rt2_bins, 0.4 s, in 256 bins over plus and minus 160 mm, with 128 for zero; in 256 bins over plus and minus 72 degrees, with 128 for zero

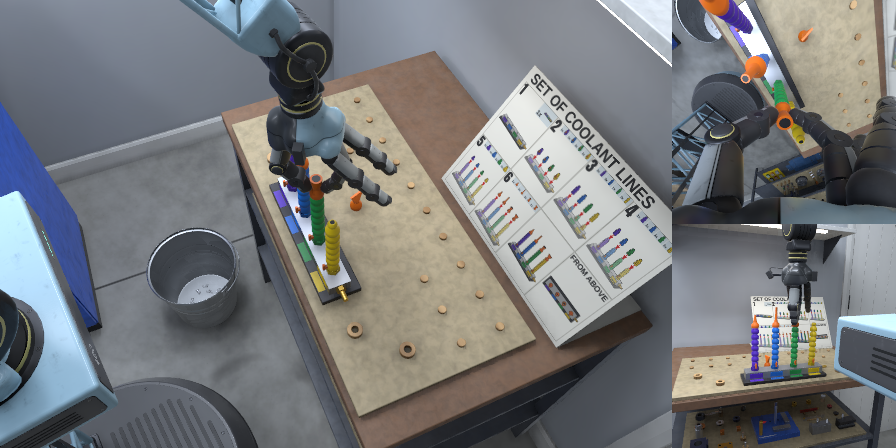R 581 49 228, 7 -5 -100, 76 -65 8, 12, tips 0 -19 176, 30 120 161, 0 16 179, -30 115 165. Base. Camera 298 -450 957, 30 47 -83, 84 -54 0

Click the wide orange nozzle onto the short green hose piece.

0 129 129 144 128 128 127 221 128 122 129 128 129 128 128 133 129 128 127 128 128 128 128
